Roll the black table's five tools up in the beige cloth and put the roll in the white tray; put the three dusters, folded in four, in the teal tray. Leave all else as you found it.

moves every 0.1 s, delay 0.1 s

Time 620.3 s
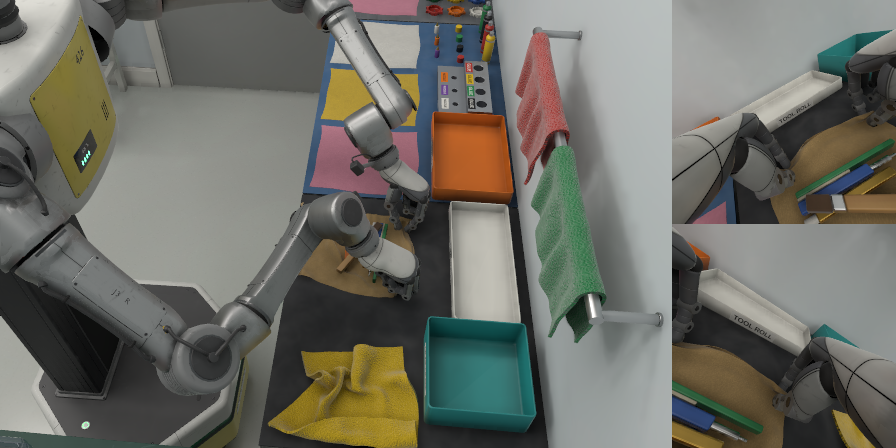C550 R534758419505600499595495470000t517540634i518560635m507547579r489544570e450716358 L540758459492597477404498526000t517460633i517439634m507453574r489456565e482663542

Lt499499500
Lt500498500i500501500
Lt500498500r500500499
hold
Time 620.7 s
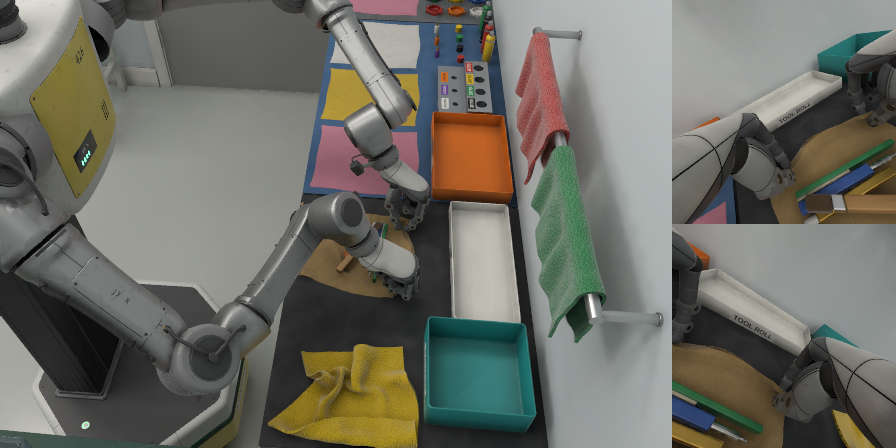C550 R534758419505600499595495470000t517540634i518560635m507547579r489544570e450716358 L540758459492597477404498526000t517458633i518441634m507453573r489455565e482663542

hold
Lt499501500r500500501
Li500499501m500500502r500500502
Lt500502501r500501503
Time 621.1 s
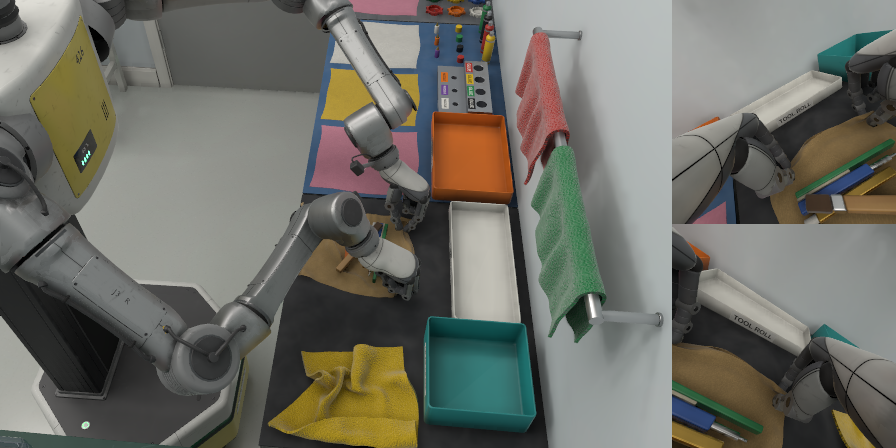C550 R534758419505600499595495470000t517540634i518560635m507547579r489544570e450716358 L540758459492597477404498526000t517458633i518441634m507453573r489455564e482663542

Li500498500m500500503
Li500499500r500501502
Lm500500502r500500502
Lm500500502
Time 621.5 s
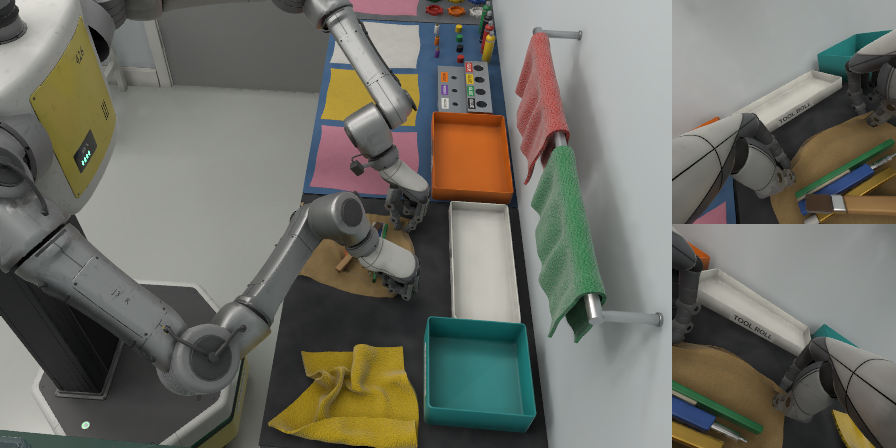C550 R534758419505600499595495470000t517540634i518560635m507547579r489544570e450716358 L540758459492597477404498526000t517460634i518439635m507453576r489456567e482663542

hold
Lm500500502r500500501
hold
Rt500501500i500499500 Lt500499500i500502500
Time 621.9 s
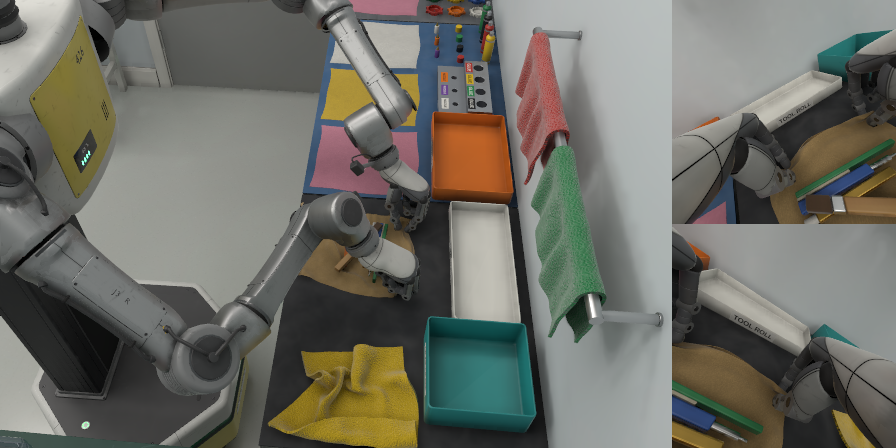C550 R534758419505600499595495470000t517540634i518560635m507547579r489544570e450716358 L540758459492597477404498526000t517460634i518439635m507453578r489456569e482663542

Rt501506498i501494498m500500499r500500499 Lt501493498i501507498m500500499
Rt501512497i502488496m500500496r500500497 Lt501488496i502512495m500500497r500500497
Rt501515495i502485494 Lt501485495i502515494
Rt501514495m500500497r500500497 Lt501487495m500500497
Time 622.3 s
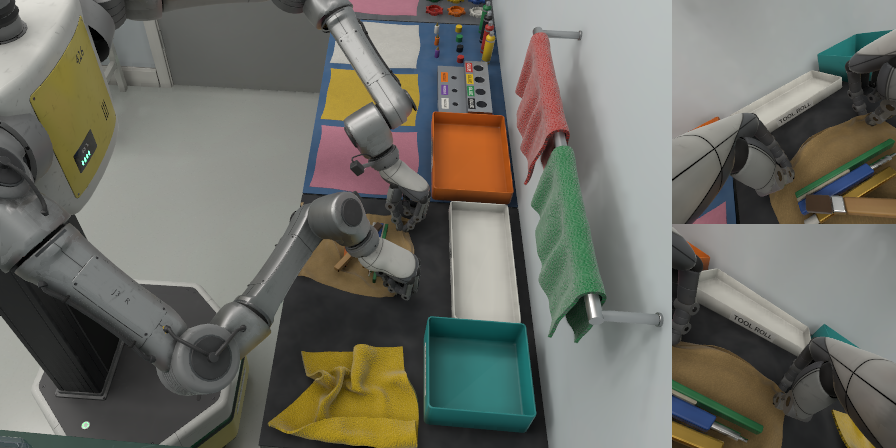C550 R534758419505600499595495470000t517542633i518558635m507547576r489544567e450716358 L540758459492597477404498526000t518455633i518444633m507453576r489456567e482663542

Rt501514495m500500497r500500497 Lt501488496i502511496m500500497r500499497
Rt501514495m500500497 Lt501488495m500500497
Rt501514495m500500497r500501497 Lt501487495i502512495m500500497r500499497
Rt501514495m500500497r500501497 Lt501487495m500500497r500499497
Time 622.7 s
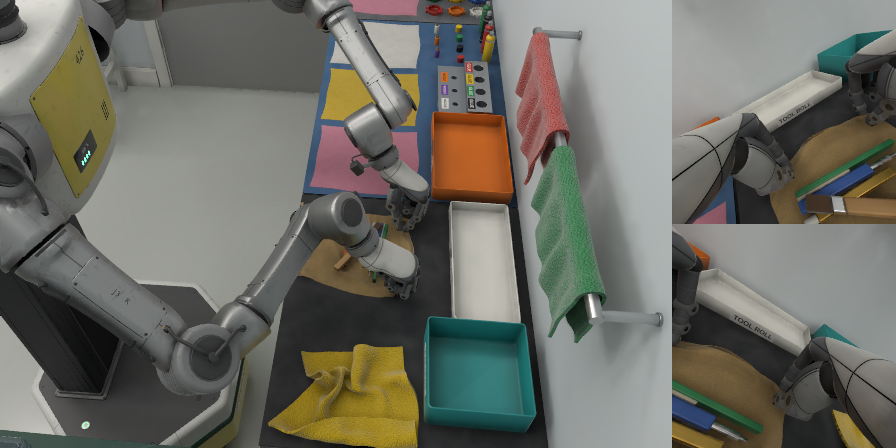C550 R534758419505600499595495470000t517542633i518558635m507547573r489544564e450716358 L540758459492597477404498526000t518455633i518444634m507452573r489455564e482663542

Rt501514495m500500497r500501497 Lt501487495m500500497
Rt501514495m500500497 Lt501487495m500500497r500499497
Rt501514495m500501497r500501498 Lt501487495m500499497
Rt501514495 Lt501487495
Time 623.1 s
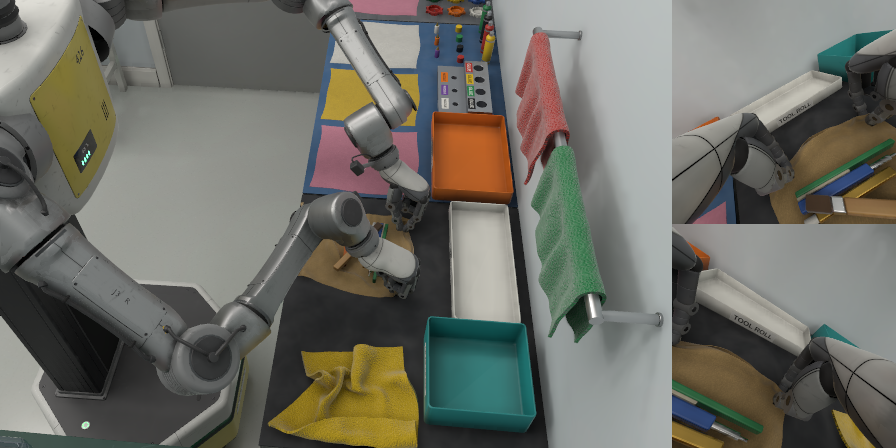C550 R534758419505600499595495470000t517542633i518558635m507548569r489545561e450716358 L540758459492597477404498526000t518455633i518444634m507452569r489454560e482663542

Rt501514495r500501499 Lt501487495
Rt501514495 Lt501487495
Rt501514495r500501500 Lt501487495
Rt501514495 Lt501487495
R499498500t501514495 L498498500t501487495
R499497500500500499500t501514495 L498497500500500499500t501487495
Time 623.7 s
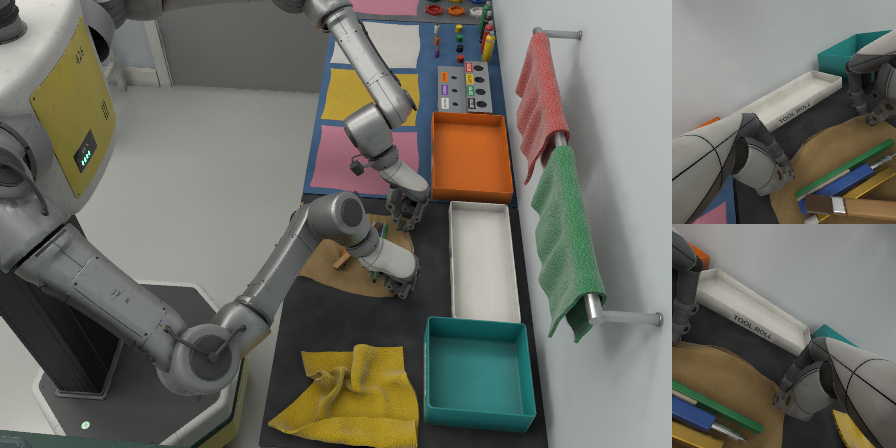C550 R534758419505600499595495470000t517542633i518558635m507549568r489547560e450716358 L539758459492597477404498526000t518455633i518444634m507451568r489454560e482663542

R498495500499500498500t501514495 L497495500499500498500t501487495
R497494500499500498500t501514495 L496494500499500497500t501487495
R497494501499500498500t501514495 L496493500499500496500t501487495
R497494501500500498500t501514495 L496493500499500496500t501487495
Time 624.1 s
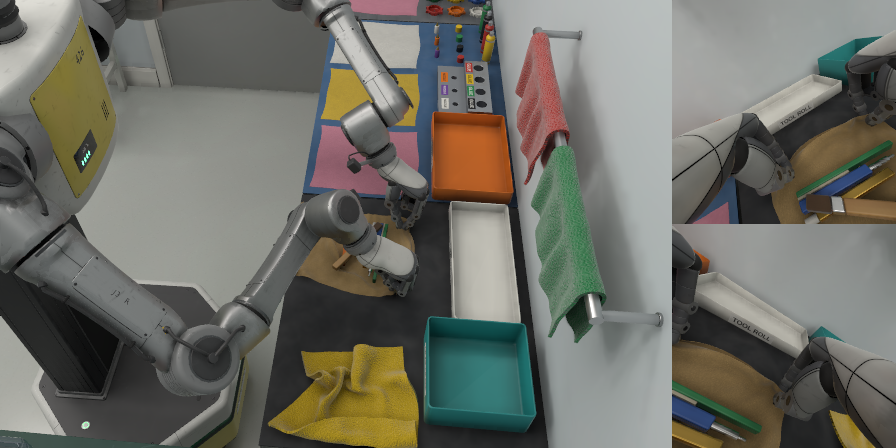C550 R533756419507600498595492470000t517542633i518558635m507549568r489547560e450716358 L539756459496597476404502526000t518455633i518444634m507451568r489454560e481663544

R497494500500500498500t501514495e502497498 L497493500499500496500t499504502i499496502m499502509r501502508
R498495500499500498500t501514495 L497494500t500500502i500500502m499502512r501503511
R498496500t501514495 L497496499500500498500i500501501
Rt501514495 Lt500497499i500504499
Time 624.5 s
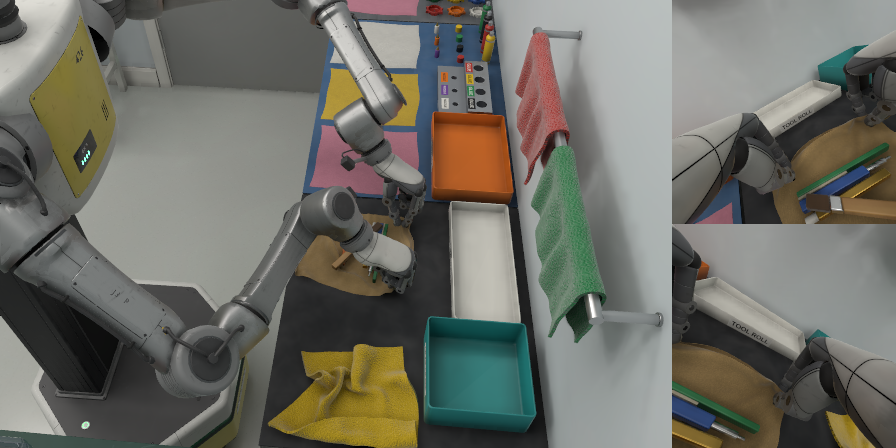C550 R533755420510599497595490471000t517542633i518558635m507549568r489547560e450715357 L538754459500597475404507526000t517457635i518442636m506454579r490457570e480664547

Rt501514495 Lt501489496i502512496m500499499r500500499
Rt501514495 L499499500t502486495i503515495m501500496r500500497
Rt501514495 Lt501495499i501506499
Rt501514495 Lm500500497r500500497
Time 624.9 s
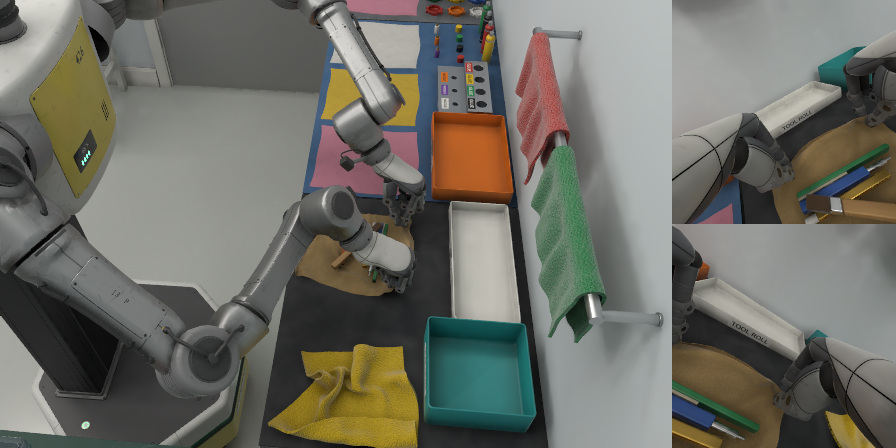C550 R532755419510599497595490471000t517542633i518558635m507549568r489547560e450715357 L538754459500597475404507526000t517456635i519445636m507453576r490457568e480664547

Rt501514495 Lt501496499i500503499m500500497r500500497
Rt501514495 Lt501496499i500501500m500500499r499499499
Rt501514495 Lt501497499i500500499m500500502r500499502
Rt501514495 Lt501495498i500502499m500500503r500500503
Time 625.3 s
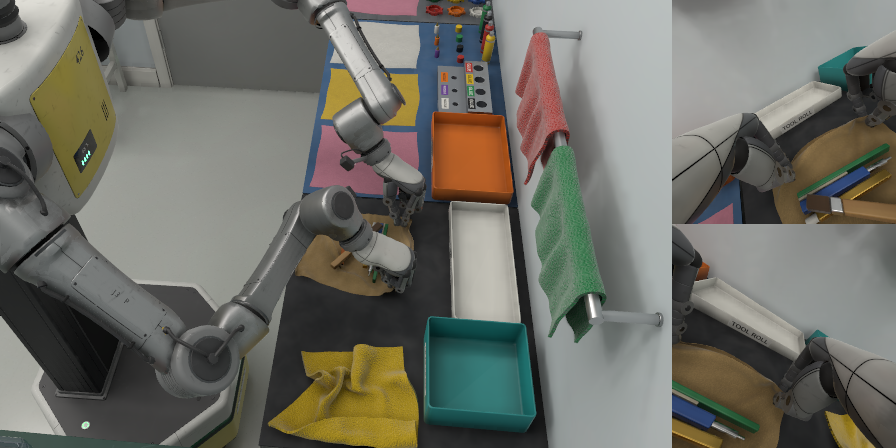C550 R532755419510599497595490471000t517542633i518558635m507549568r489547560e450715357 L538754459500597475404507526000t517457635i518444636m507453574r489456566e480664547

Rt501514495 Lt501494498i501505498m500500501r500500501
Rt501514495 Lm500500499r500500499
Rt501514495 Lm500500498r500499498
Rt501510496i502490496m500500501r500499502 L498498500t500499499i500502500m500500499r500500499
Rt499500499i500501499m500500502r500497506 L498497502t499507500i499494501m500500503r500500502
R499500500t499491501i499510501m500497508r500498507 L498495506t498513500i498487500m500500505r500501504
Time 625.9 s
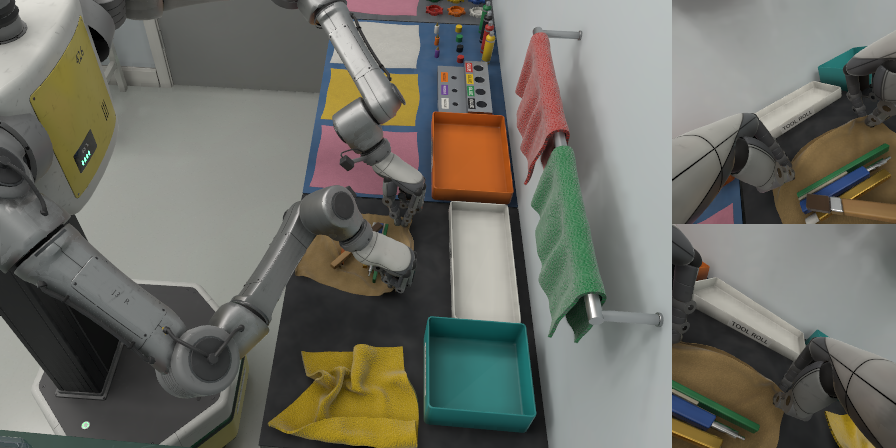C550 R532755419510599497595490471000t517542633i518558634m507549569r489545563e450715357 L538754460500597475404507526000t517457634i518442636m507453576r489456567e480663547

R500501500500500501500t498489501i498512501m500499510r500499506 L497493509500500501500t498513500i498486500r500501504
R500501500t498489501i498511501r500499506 L496491512
R500501499501500501500t499495500i499505500m500501505 L495490513501500502500i499496499
R499501499501500502500t500499500i500501500 L495490513t500501500
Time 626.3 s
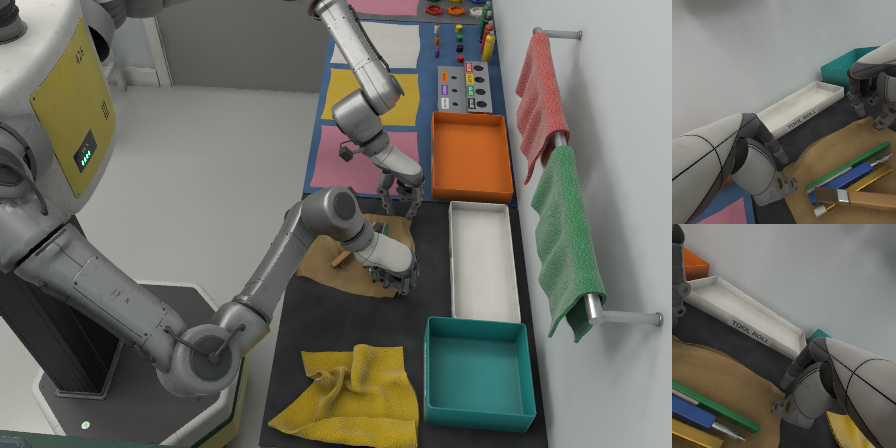C550 R533755420508600497595491470011t515531634i516570635m507547579r489543571e450715357 L537751465499597475404505526012t515469634i516429636m507453580r489457571e478660551

R500501499 L496491511
L497494509500500501500t500499500
L498496505i500499500
R499500500 L498497502500500501500
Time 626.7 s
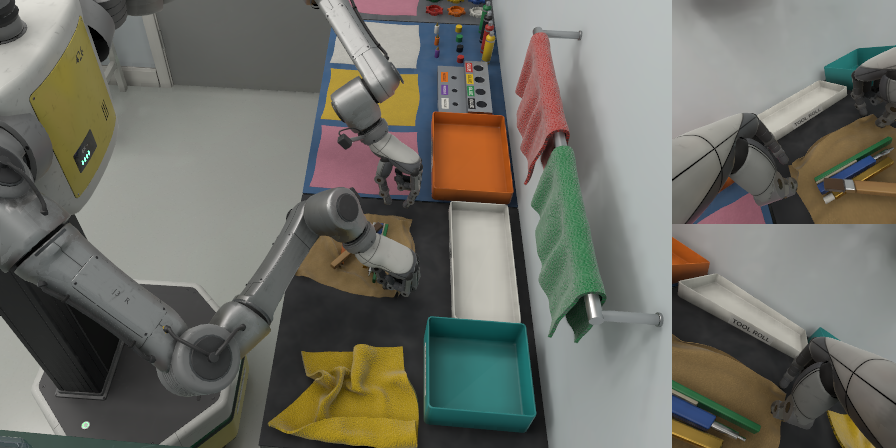C550 R533756419507600498595493470011t515531634i516570635m507547580r489543571e450715357 L536748469498597476404504526011t515469634i516430636m507453580r489457571e477657554

hold
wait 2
R499498500t500498500i500502500 L499499500t500502500i500498500
R498496500501500501500 L498499501
R498492500501501501500 L497497504
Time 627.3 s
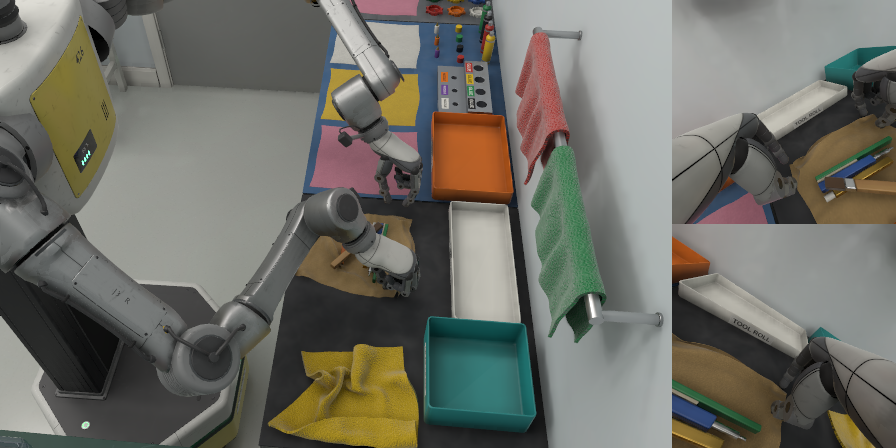C550 R533756420507600498595493470012t515531634i517571635m507547580r489543571e450715357 L536748469497597476404504526012t515470634i516429636m507453580r489457571e477656554

R497489500500502502500 L496496507
R494486501500503502500 L496495508
R490486504501505502500 L495496508
R482488508501508501500 L496496508500499500500
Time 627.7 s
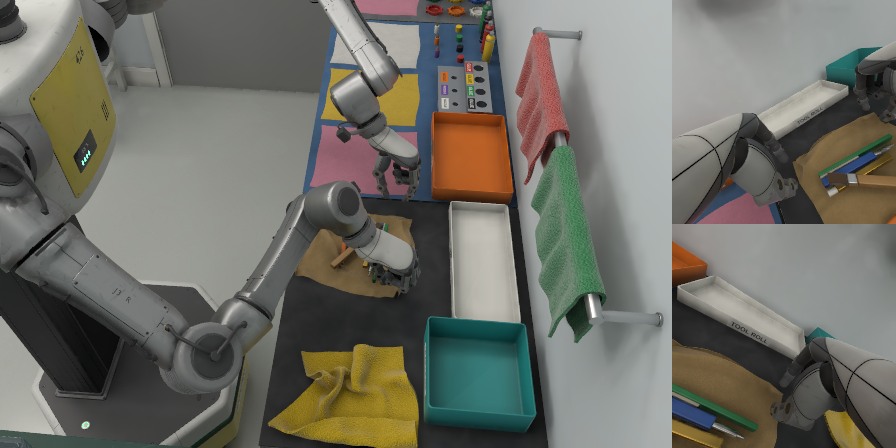C550 R532752420504600498595495468014t515530634i517572635m507547580r489543571e451715358 L535747472497597476404504526014t515471634i516428636m507453580r489457571e476655556

R475491511500510501500 L496497507500498500500
R470493514500512501500e498509518 L496497506500498500500
R468496515500513501500t500499500i500501500e497510521 L496498505500498500500
R470499516500512501500e496512522 L497498504500498500500
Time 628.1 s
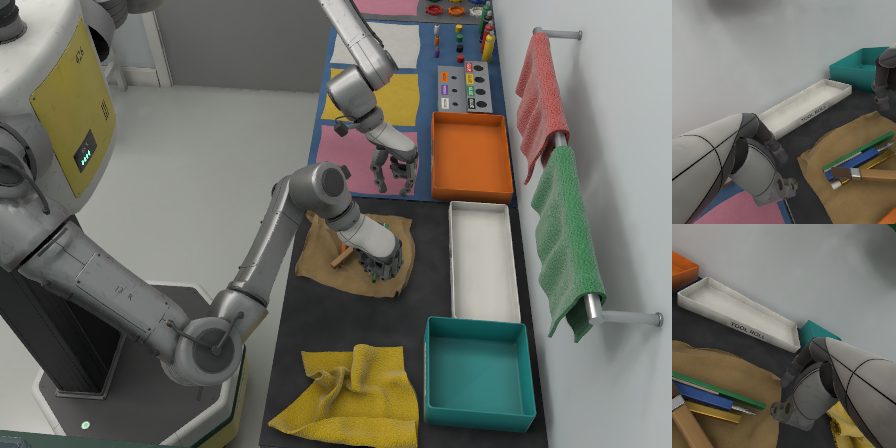C550 R521748425503600500588497453014t515530634i517572635m507547580r489543571e450719365 L534746475498597475403504524014t515471634i516428636m507453580r489457571e473654560

R474502515499511501500e496512522 L497499502501498500500
R478503515499509500500e500505517 L497499501
R481503518501507500500e532463494 L497499501500499500500
R481505512500508501500e548439483 L498499501500498500500
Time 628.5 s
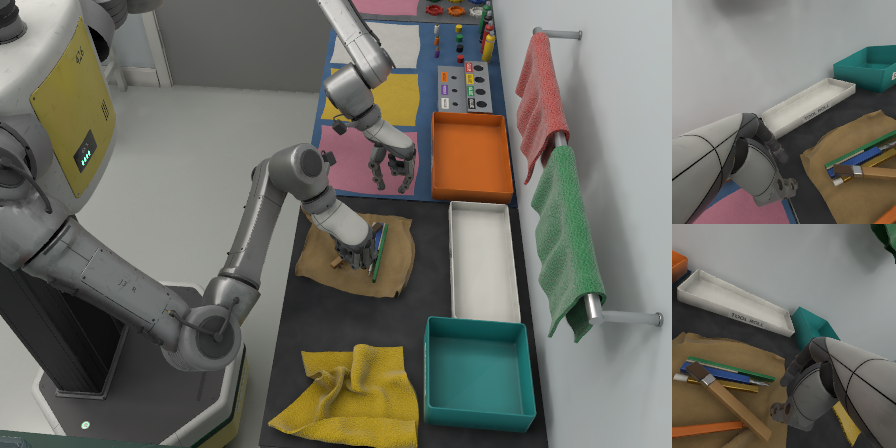C550 R510749433503600500580497441015t515529634i517572635m507547580r489543571e453717369 L533745476498597476402504521014t515471634i516428636m507453580r489457571e473654561

R482505504499509501500e541444492 L498500501
R486503504500507502500e524465502 L498499500500499500500
R491500504500504502500e513481504 L498498500
R494499502500502501500e506491503
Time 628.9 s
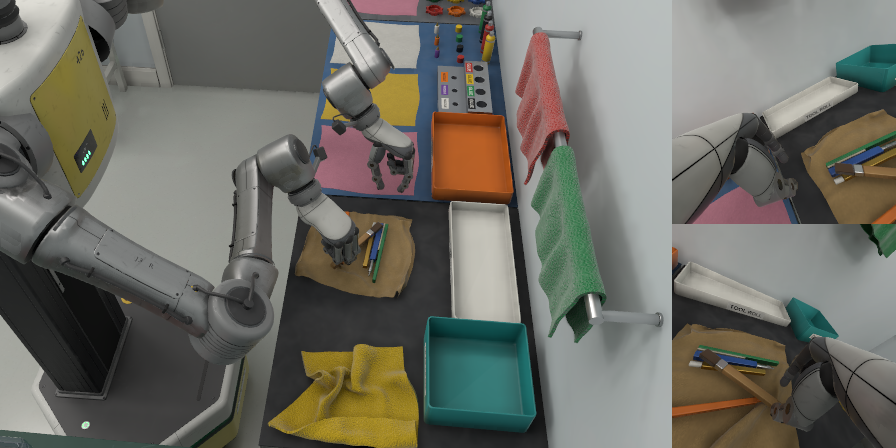C550 R504751436503600498574497432015t515529634i517572635m507547580r489543571e465701368 L533745477499597475402503519014t515471634i516428636m507453580r489457571e472654561

hold
hold
hold
hold
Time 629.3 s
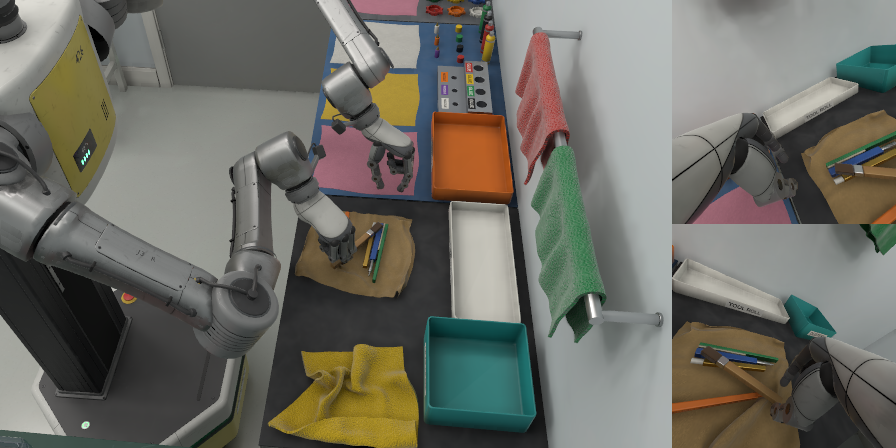C550 R503751436502600498573497432015t515529634i517572635m507547580r489543571e465700368 L533746477499597475402504519014t515471634i516428636m507453580r489457571e472655561

R499500500t500502500i499498500e503496500
R499501500t500503500i500497500e504493500
R500502500t501511498i501490498m500500498r500500498e505492501
R500503500500501500500t500501500i500499500m499500500r500501500e505492501
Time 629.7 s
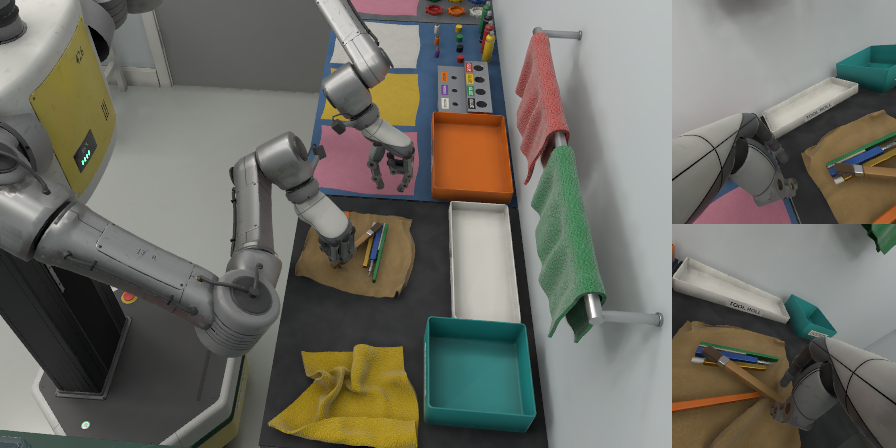C550 R503751436502600498573497432013t515530634i516571635m507547580r489543571e466699368 L533746477499597475402504519014t515471634i516428636m507453580r489457571e472655561

R499504500t500506498i501493498m499500499r500500499e504493501
R499505500t499496501i499504501m500500501r500500501e504493502
R500505500e504493502
R500504499500501500500e504494502
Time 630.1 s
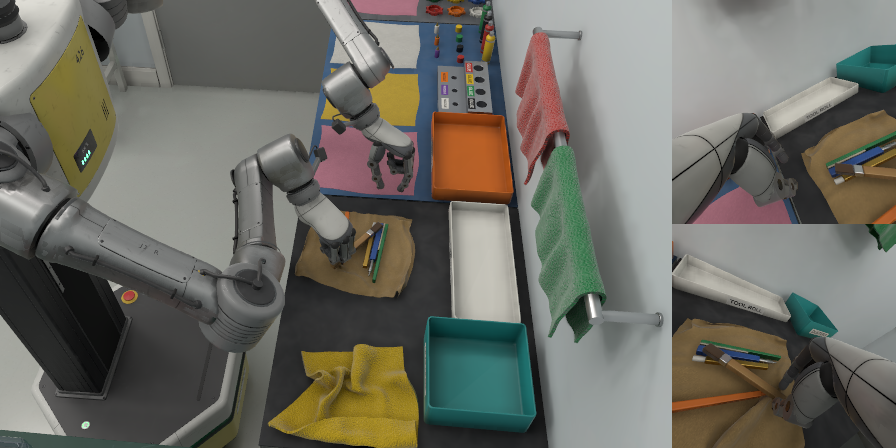C550 R503754437502600498572497431006t516534633i517567635m507547580r489543571e468695369 L533746477499597475402504519014t515471634i516428636m507453580r489457571e472655561

R500502499e502496501
hold
R499500500
hold
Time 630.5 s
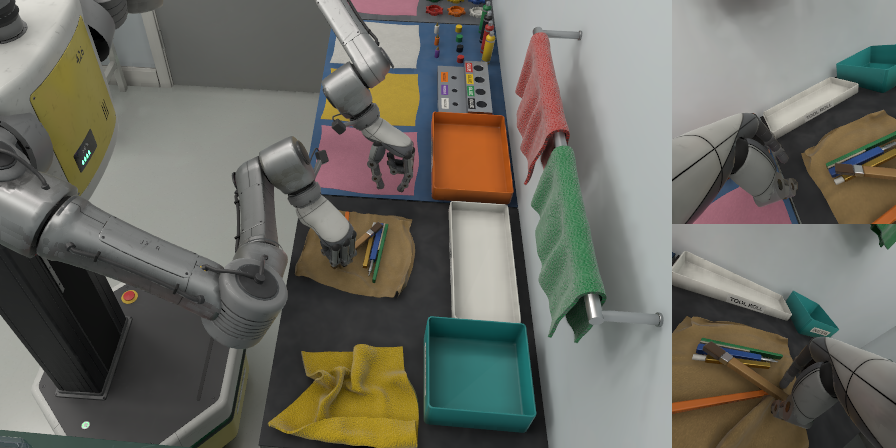C550 R504755437502600498572497430010t515532634i516569635m507547580r489543571e469694369 L533745477499597475402504519014t515471634i516428636m507453580r489457571e472655561

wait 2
Rt500504500i500497500
Rt501505500i501495500
Rt501505500
Rt501504500i501495500
Rt500504500i500495500
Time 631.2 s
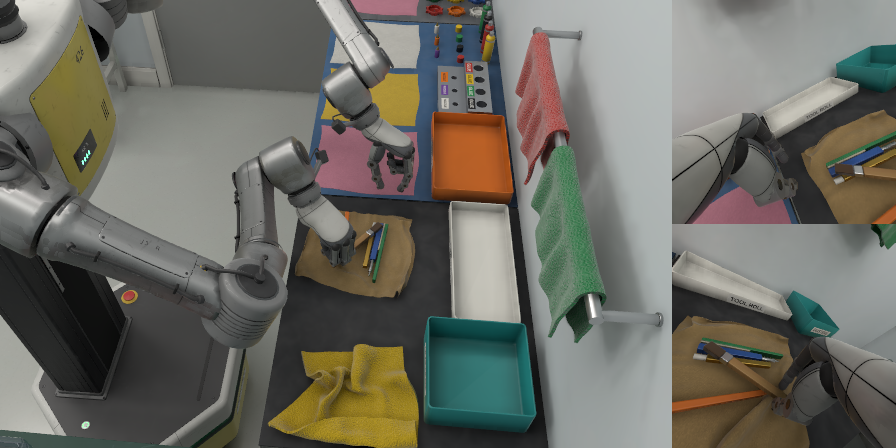C550 R504755437502600498572497430003t516537634i517565635m507547580r489543571e469694369 L533745477499597475402504519014t515471634i516428636m507453580r489457571e472655561

Rt501504500i500495500
Rt500505498i500495498
Rt501514495i502486494m500500497r500500497
Rt502523490i504478489
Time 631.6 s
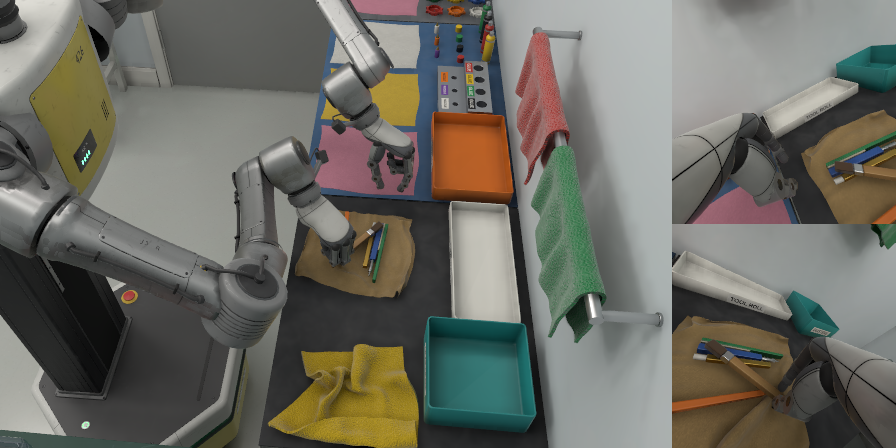C550 R504755437502600498572497430001t516538635i517563636m507547580r489543571e469694369 L533745477499597475402504519014t515471634i516428636m507453580r489457571e472655561

Rt502519492i504482492m500500496r500500497
Rt500508497i501492497m500500497r500500497
Rt499502500i499497500m500500497r500500497
Rt498492503i492509503m500500504r500500504
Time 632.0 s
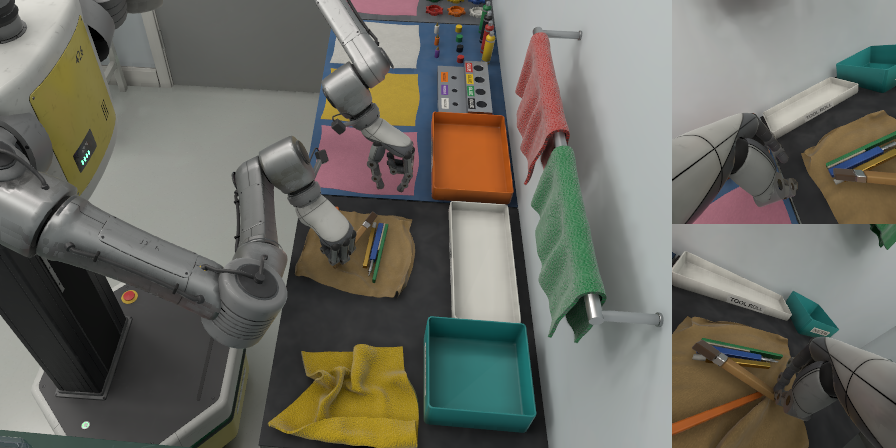C550 R504755437502600498572497430000t518547631i522555633m507548576r489544567e469694369 L533745477499597475402504519014t515471634i516428636m507453580r489457571e472655561

Rt499497502i497503502
Rt500500502i500500502
hold
Rt501504500i501496499
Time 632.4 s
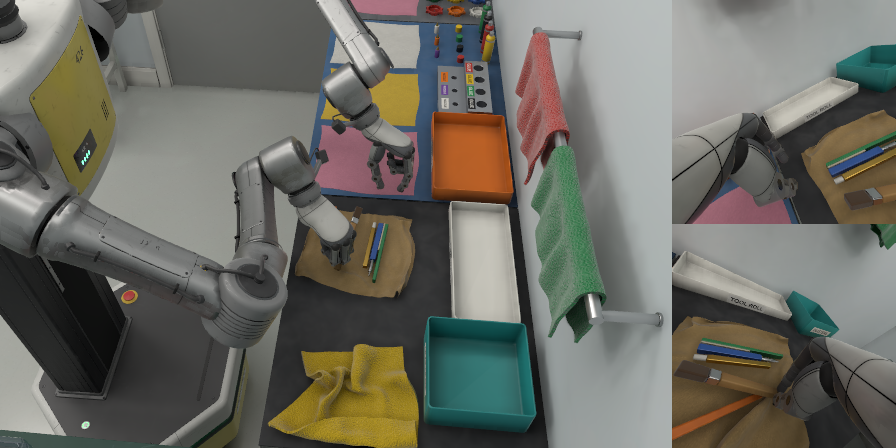C550 R504755437502600498572497430000t517543634i518559636m507547580r489543571e469694369 L533745477499597475402504519014t515471634i516428636m507453580r489457571e472655561

Rt501508497i502490496r500500499
Rt501510496i502488496m500500497r500500497
Rt501507497i501490497
Rt501508498m500500496r500500497
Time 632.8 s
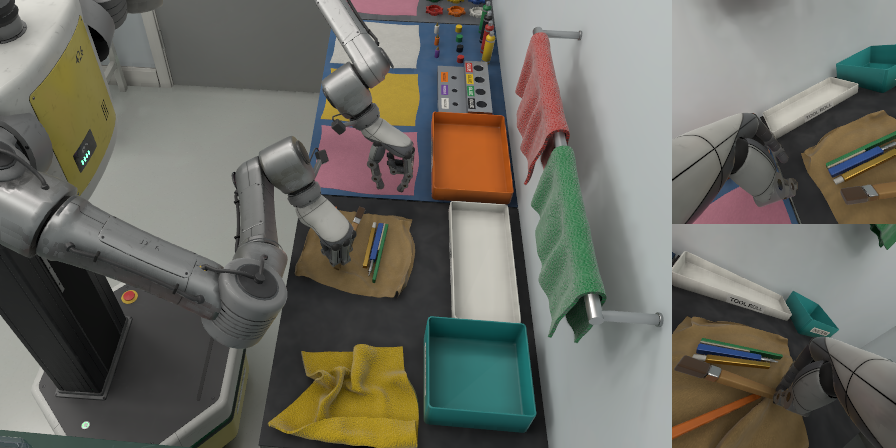C550 R504755437502600498572497430000t518544634i519556636m507548578r489544570e469694369 L533745477499597475402504519014t515471634i516428636m507453580r489457571e472655561

R499499499t501509497i501490496r500501498e502496500
R499498499t501511496i502489496m500500498r500501498e505490500
R499496499t501512496i502488496m500500498r500501498e506488500
R499493499t501513495i502487495m500500497r500500498e506487499
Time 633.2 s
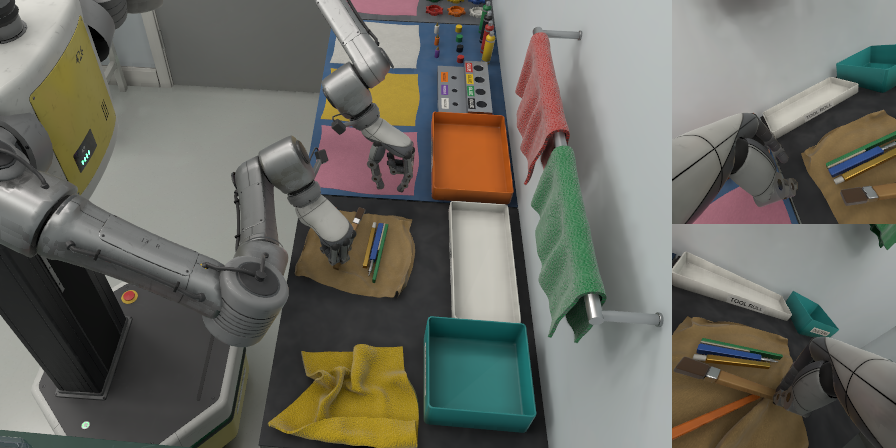C550 R504755437502600498572497430000t517544634i518555635m507548575r489544567e471691369 L533746477499597475402504519014t515471634i516428636m507453580r489457571e472655561

R499491498t501514495i502486494r500500498e506486499
R500492498t502516495i503485494m500500498e505486499
R500494499t502517494i503484494r500501498e505487501
Rt502518493i503483493m500500499e504490501
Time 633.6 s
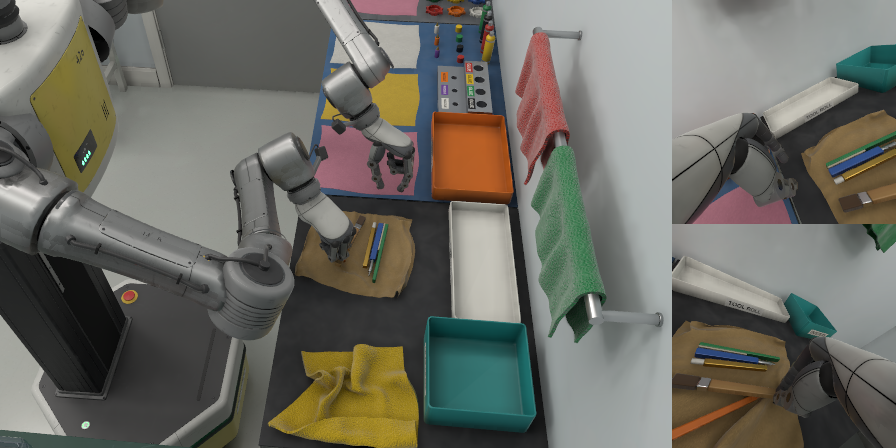C550 R504752436502600498572497430000t518544634i519555636m507548572r489545565e473685369 L533745477499597475402504519014t515471634i516428636m507453580r489457571e472654561

R499498499t502518493i502481492m500500499
Rt502516494i500484493
Rt502521491i502479490m500500499
Rt504521491i504478490m500500499r500500499
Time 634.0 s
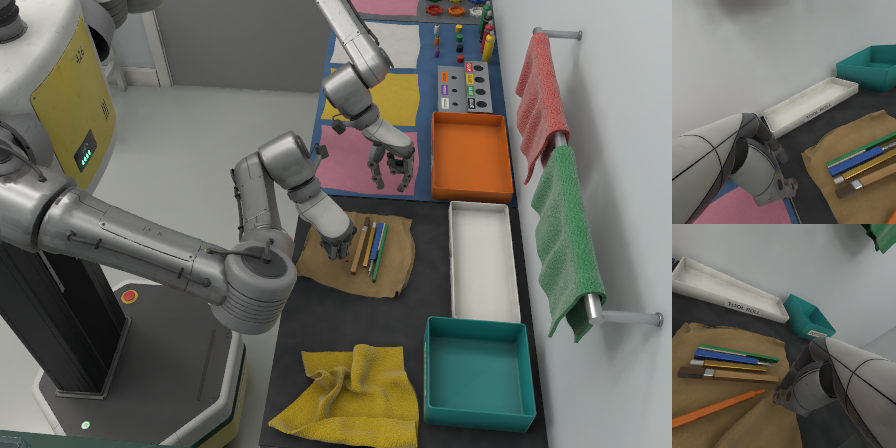C550 R504751436502600498572497430000t518545634i519555636m507548571r489545563e473684369 L533745477499597475402504519014t515471634i516428636m507453580r489457571e472655561

Rt502512495i501487495m500500497r500501497
R499499499t502508497i501492497r500501498
R500498498500499500500t501503498i501497499m500500501r500499501 L498499499t501495499i500504499m500500499r500500499
R502496497500498500500t499495499i499506500m500500506r500499506 L497499499t500499500i499500500m499500500r500500501
R506493494500496500500t499490500i499511501r500496508 L496499498501500500500t500496499i500503499r500499500
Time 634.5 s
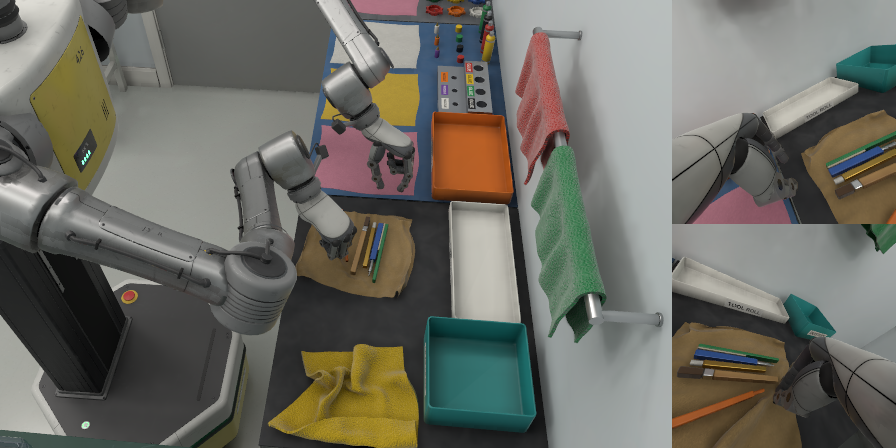C550 R504751436502600498572497431000t517544634i519556636m507548570r489545562e473683369 L533745477499597475402504519011t515469634i517430635m507453580r489457571e472655561

R509491491501494500500i499511500m500500507r500498507 L494500497502500499500t501494499i501506499m500500497r500499498
R512490487501492500500i499507500m499500506r500499505 L491501496503500499500t500501500i500499500m500500501r499500500
R515490486501491499500 L489502496503499500500t500502501i500498501m500500501r500501501
R520493484503489498500t500497500i499504500 L486503495504499500500t500501500i500499500m500500502r500500501
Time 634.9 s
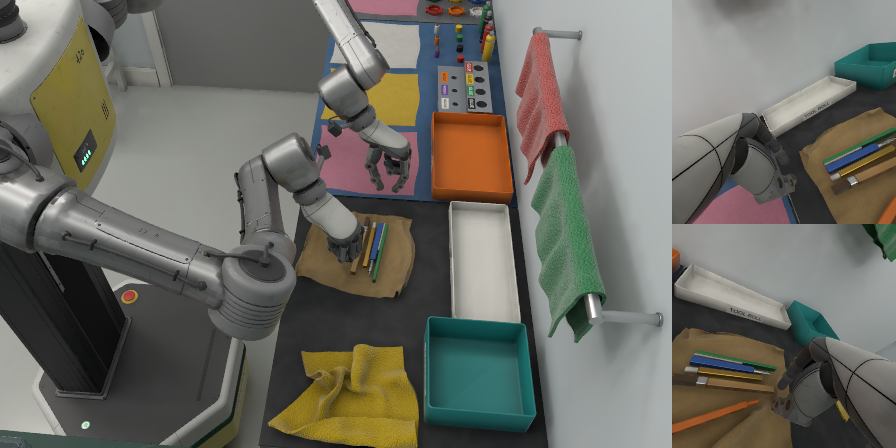C550 R508748433502600498578498437006t516535634i518566636m507547578r489543570e473680364 L531746476499597478402504520006t516465633i517433635m507453578r489456570e472655561

R524496483505488498500t499494500i499507500m500500501e495484472 L483505494505499499500t501494499i501506499m500500497r500499497
R527497481505487497500t499494500i499507500 L480506492505498499500t500499500i500501500m500499500r500499500
R528498480506486497500 L480506492505498500500t501497500i500503500m500500499r500500499
R527500481506486497500 L481507493504499500500t499505501i499496501m500500502r500501502
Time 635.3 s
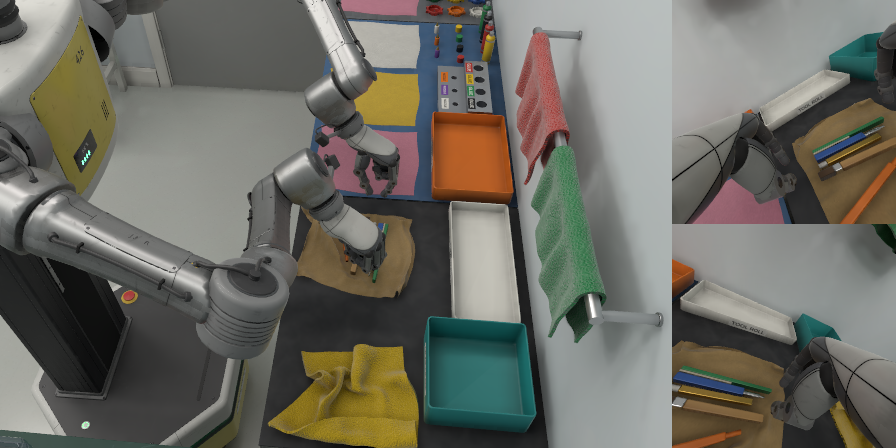C550 R520746426505600505588498453015t515529634i517573636m507547580r489543571e470673350 L523749474501599484402503517006t516465633i517433635m507453579r489456570e473658559

R525501484506488497500t500499500i500502500 L483507493504499500500
R520503488505491497500t500499500 L486508493503499500500t499504501
R516506491504494497500 L491508494
R512508494503497498500e497503496 L494507495
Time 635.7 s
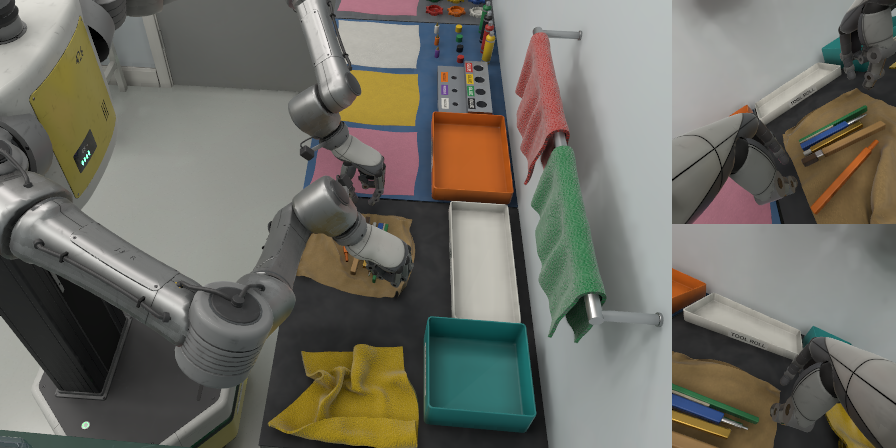C550 R530748420507599512595498468017t515528634i517575636m507547580r489543571e467673343 L517752472501599489401503516011t515469634i517430636m507453580r489457571e475662557

R509507496503498499500 L496506496
R505504498 L497504497
R502502499
R500500500
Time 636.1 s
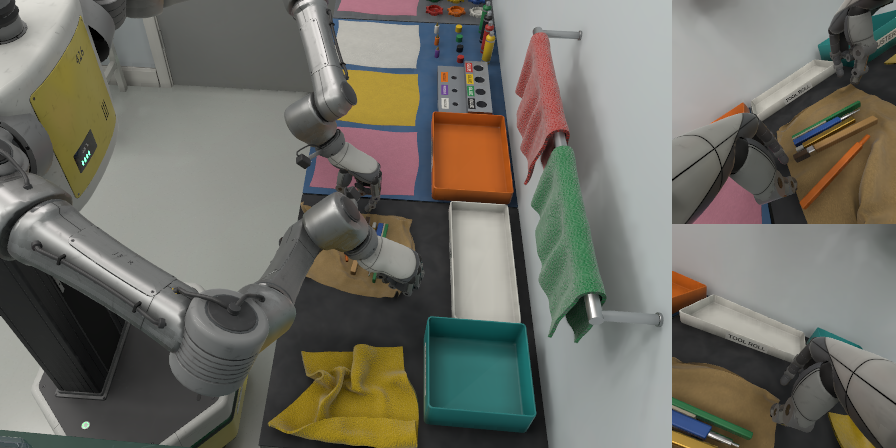C550 R533750418507599516595498470017t515528634i517575636m507547580r489543571e466673342 L516755470501599489401502516011t515469634i517430636m507453580r489457571e475663556

L499499500
hold
hold
L499503500
L499506500
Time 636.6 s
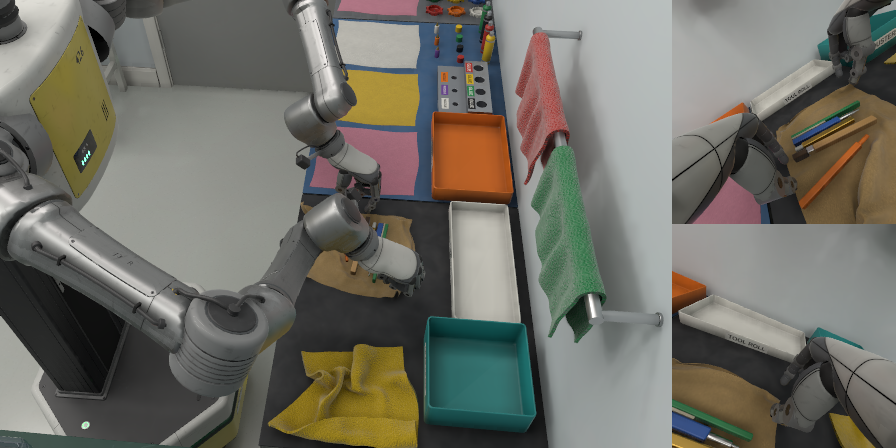C550 R534751418507598516595498470017t515528634i517575636m507547580r489543571e466673342 L516755470501599489401502516011t515469634i517430636m507453580r489457571e475664556

L499507499
L499505499
L499503498
L498501496
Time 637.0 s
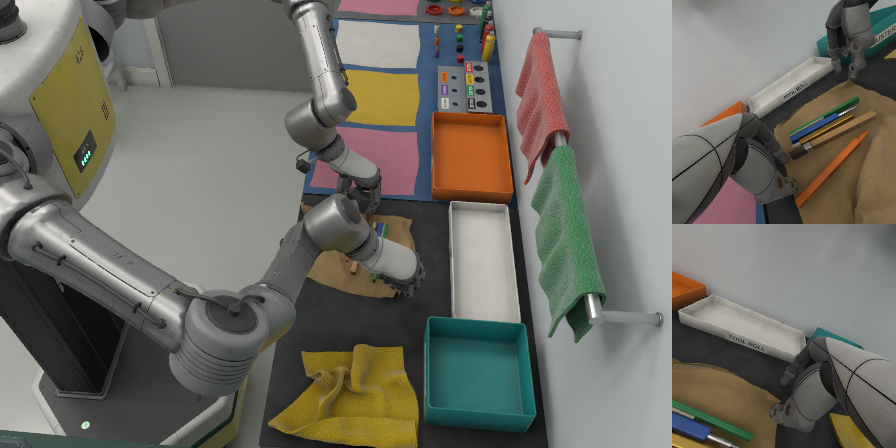C550 R534751418507598516595498470017t515528634i517575636m507547580r489543571e466673342 L516758470501599489401502516011t515469634i517430636m507453580r489457571e475666555

L497500495
L497499495
L498499496
L498499496
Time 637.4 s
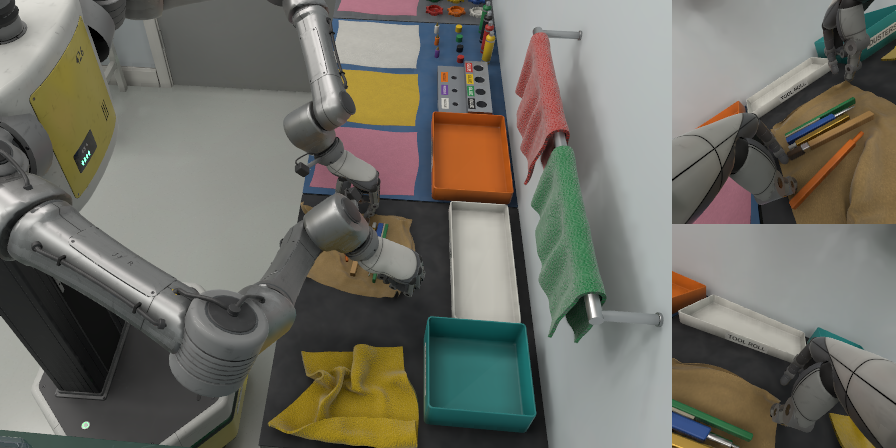C550 R534751418507598516595498470017t515528634i517575636m507547580r489543571e466673342 L515758468501599489401502516011t515469634i517430636m507453580r489457571e476666554

L498499495
L498499495
hold
hold
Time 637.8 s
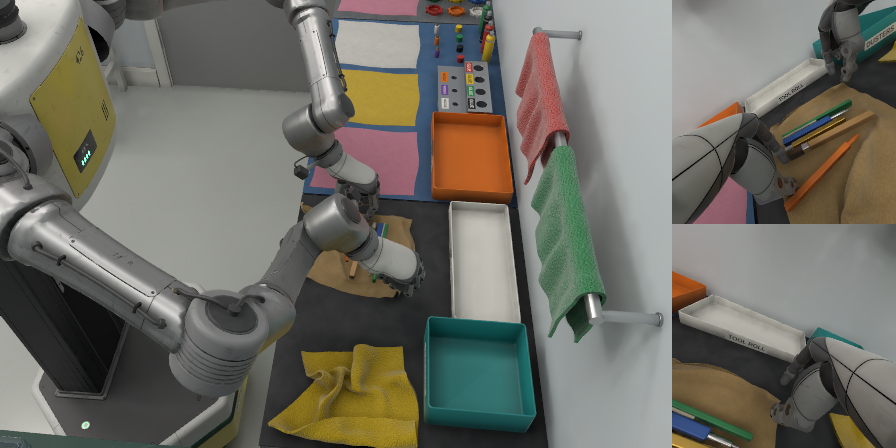C550 R534751418507598516595498470017t515528634i517575636m507547580r489543571e466673342 L515758466501599489401502516011t515469634i517430636m507453580r489457571e476667552

hold
hold
L499498500
L499497500
L498494501
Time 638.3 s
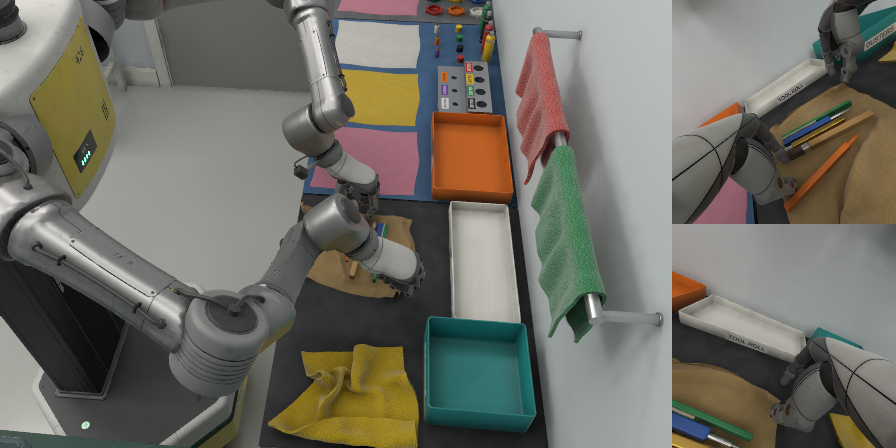C550 R534751418507598516595498470017t515528634i517575636m507547580r489543571e466673342 L515757466501599489401502516011t515469634i517430636m507453580r489457571e476667553

L498492503
L497491504501498500500
L494491503501496500500t500499500
L489493503501493499500
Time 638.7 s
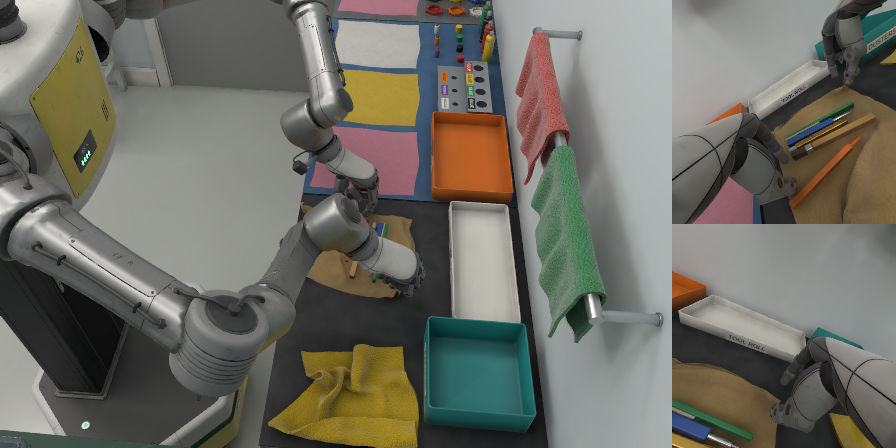C550 R534751418507598516595498470017t515528634i517575636m507547580r489543571e466673342 L514754468501599490401502513011t515469634i517430636m507453580r489457571e476665554

L485496503501489499500
L482499503502487500500
L483502502502487500500
L487504501502491500500
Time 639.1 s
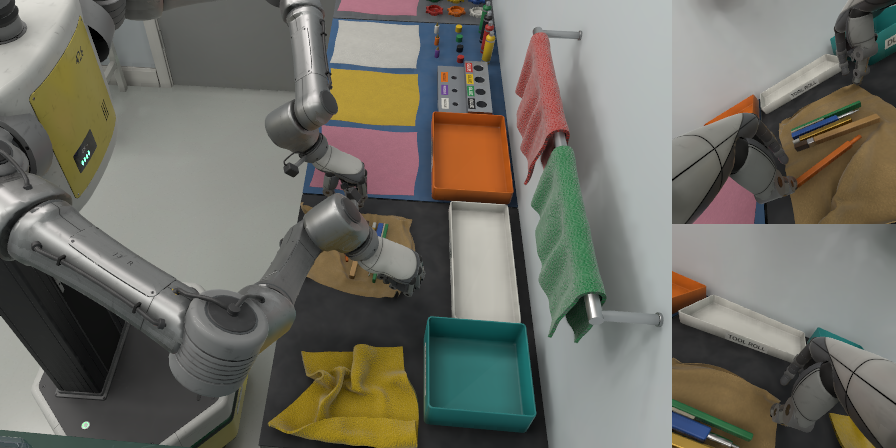C550 R534751418507598516595498470017t515528634i517575636m507547580r489543571e466673342 L508754469503600492400503496010t515468635i517430636m507453580r489457571e476668552

L492504500502495500500
L495504500
L497504500
L498503500
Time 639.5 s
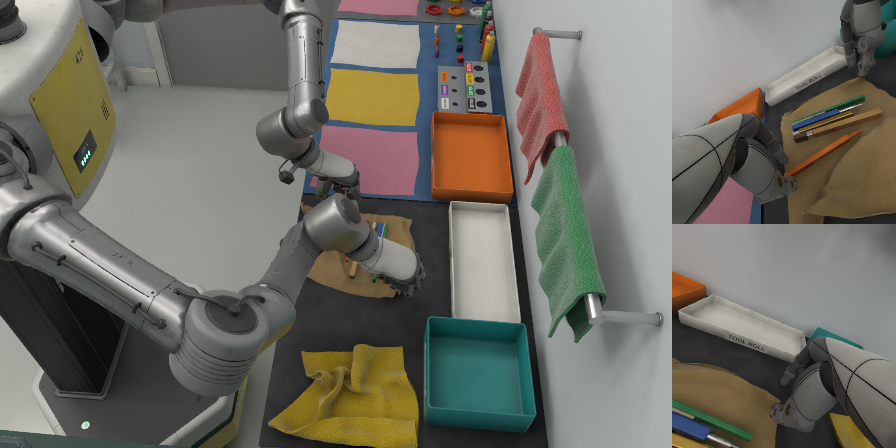C550 R534751418507598516595498470017t515528634i517575636m507547580r489543571e466673342 L506756469504600493400503492010t515468635i517430636m507453580r489457571e477670551

hold
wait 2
L499500500t501498500i500501500
Lt501494499i500505499m500500499r500500499
L499501500t500499500i499501500m500500501r501500500
